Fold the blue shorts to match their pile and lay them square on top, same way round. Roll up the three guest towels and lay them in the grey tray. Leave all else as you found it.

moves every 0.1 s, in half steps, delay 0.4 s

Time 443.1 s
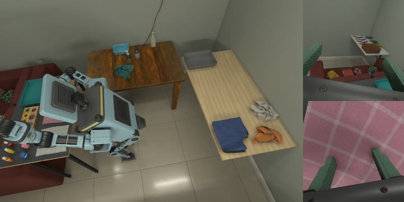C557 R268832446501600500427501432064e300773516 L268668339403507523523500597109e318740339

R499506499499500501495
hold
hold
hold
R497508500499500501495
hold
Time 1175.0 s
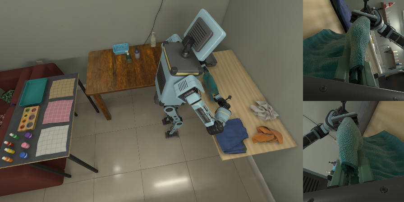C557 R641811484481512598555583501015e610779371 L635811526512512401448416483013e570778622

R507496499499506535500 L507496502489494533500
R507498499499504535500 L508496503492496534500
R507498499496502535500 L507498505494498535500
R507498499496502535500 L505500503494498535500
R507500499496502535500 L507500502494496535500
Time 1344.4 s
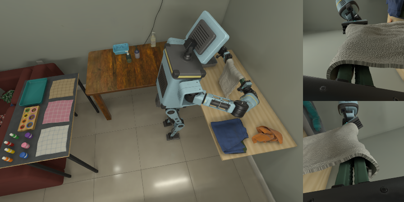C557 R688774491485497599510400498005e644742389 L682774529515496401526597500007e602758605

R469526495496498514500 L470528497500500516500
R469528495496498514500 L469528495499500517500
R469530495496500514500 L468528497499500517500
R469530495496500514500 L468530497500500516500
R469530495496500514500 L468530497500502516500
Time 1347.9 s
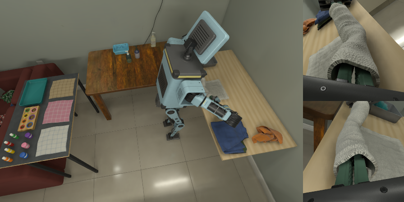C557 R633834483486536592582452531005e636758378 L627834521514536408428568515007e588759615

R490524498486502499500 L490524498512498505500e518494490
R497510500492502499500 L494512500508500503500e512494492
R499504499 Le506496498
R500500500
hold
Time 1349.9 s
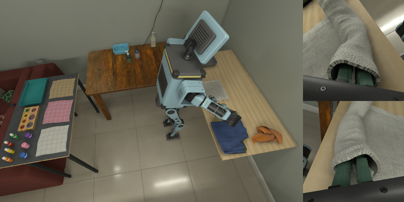C557 R629842482487552585582458538012e636760380 L624842520512552415424559525007e593757613

R503492479
R503490479500496494500
R503490479502492490500
R503490479502492487500
R504490478502492487500
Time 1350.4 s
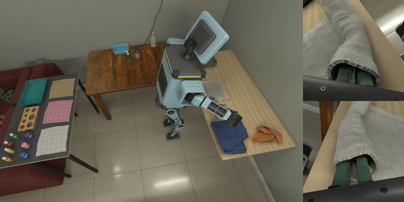C557 R630840478487552585582458538012e636756378 L624842520512552415424559525007e593757613

R503490479502492487500
R504492480502492487500
R503494482501494489500
R502492485502494490500
R501492486501494492500
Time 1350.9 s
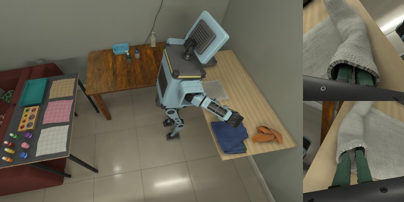C557 R631837472487551585575449543012e635751374 L624842520512552415424559525007e593757613

R501496489500496494500
R500498494500498497500
hold
hold
hold
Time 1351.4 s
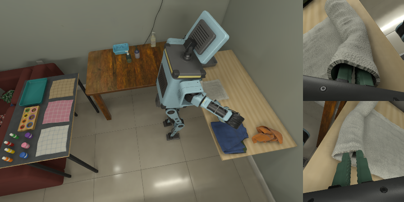C557 R632835467487552585567442546012e633748371 L624842520512552415424559525007e593757613

R500500500505478463506
R500500500512456426512
R501500499512448414500
R501500499511448413506
R500500500511448413500
R500500500512448414506
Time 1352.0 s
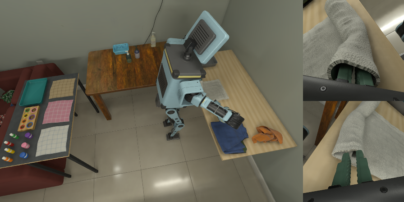C557 R632835467487552585556434549012e633748370 L624842520512552415424559525007e593757613

R500500500512448414500
R500500500512448414506
R500500500512448414500
R500500500512448414506
R500500497511450416500
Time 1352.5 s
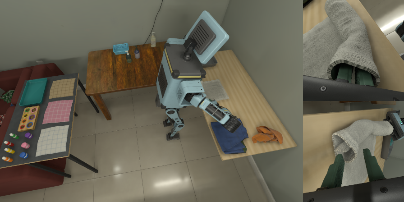C557 R632835467487552585463418544036e628752366 L624842520512552415424559525007e593757613

R500500500511448413506
R500500500511448413500
R500500500512448414506
R500500500512448414500
R500502500511448416506
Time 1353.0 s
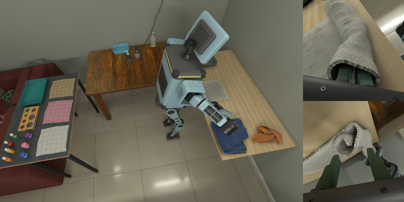C557 R632835467487552585402483496053e623758362 L624842520512552415424559525007e593757613

R499500499511448416500
R501500499512448414506
R500500500512448414500
R500502500512448414506
R500500500512448414500
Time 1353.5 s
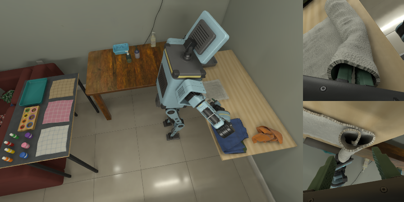C557 R632835467487552585428553456066e619762360 L624842520512552415424559525007e593757613

R500500500512448414506
R500500500512448414500
R499500499512448414506
R500500500511448416500
R500500500511450421500
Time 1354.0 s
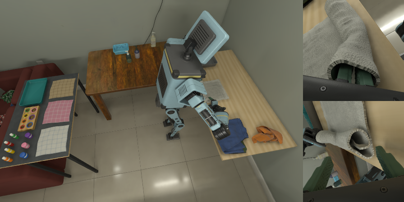C557 R632835467487552585515585450078e614768358 L624842520512552415424559525007e593757613

R500500500507468451500
R500500500503490482500
hold
hold
R500500506500498497500
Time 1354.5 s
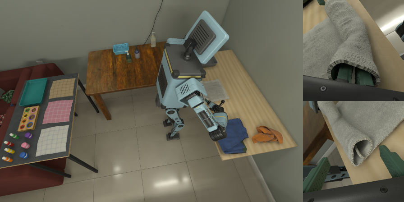C557 R632835467487552585588545487090e609772357 L624842520512552415424559525007e593757613

R498500510501494492500
R498500513502492487500
R498502513502490487500
R498502515501488486500
R496502517502488485500
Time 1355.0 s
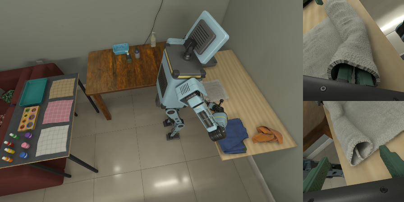C557 R632835468487552584593536493090e609773358 L624842520512552415424559525007e593757613

R496502517504488483500
R496504517503488482500e513504512
R496504520501486480500
R496504520503486482500
R496506520503486482500
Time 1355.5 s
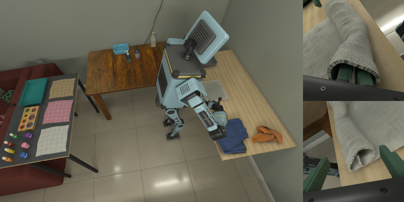C557 R631836472485552584597523503090e611776360 L624842520512552415424559525007e593757613

R497508518501488483500
R497510518501490489500
R496514520499494496500
R497520518497496497500
R499522517
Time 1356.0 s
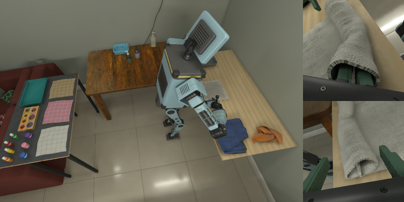C557 R630837476484552584599506515090e614777363 L624842520512552415424559525007e593757613

R498522513499498501500
R497520508
R501518504
R501516504
hold
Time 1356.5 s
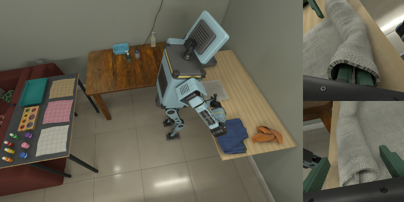C557 R629841482482554582598500521090e616781368 L624842520512552415424559525007e593757613

hold
hold
R499500499499500499489
hold
R500500500500500500500
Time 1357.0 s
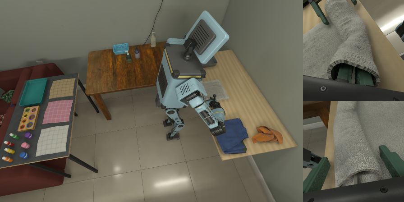C557 R629845483481554582598501522090e616784371 L624842520512552415424559525007e593757613

hold
R500502500500500500489
hold
R500500500
hold
